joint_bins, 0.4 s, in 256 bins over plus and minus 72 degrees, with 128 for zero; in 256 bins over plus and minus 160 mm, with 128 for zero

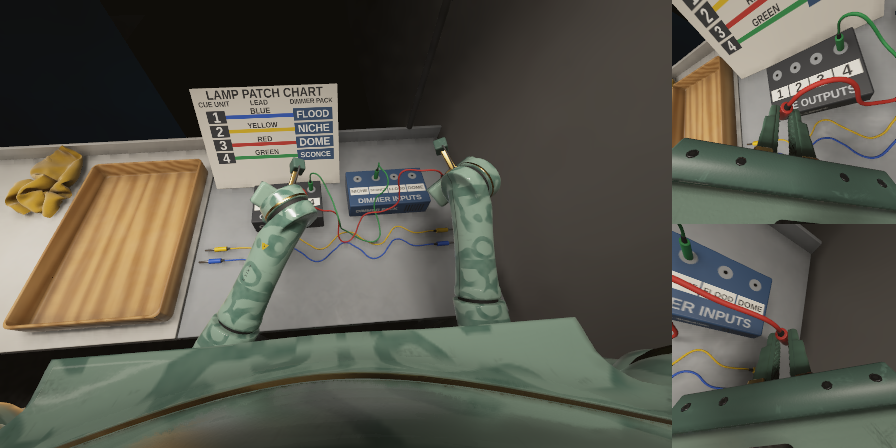R joints 8 2 2 112 13 -90 -10, 501 -318 185, 65 -28 -71, 32 -75 58, 12. L joints 10 -5 -33 108 -1 -109 28, 462 114 189, 64 29 -71, -30 -76 -58, 12. Torso joints 454. Base. Head -4 59. Camera 100 -5 676, 51 -4 -86, -7 -100 0

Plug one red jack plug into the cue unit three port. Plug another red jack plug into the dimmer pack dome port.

145 126 139 96 145 152 136 1 139 130 139 103 137 170 142 0 128 128 128 128 128 128
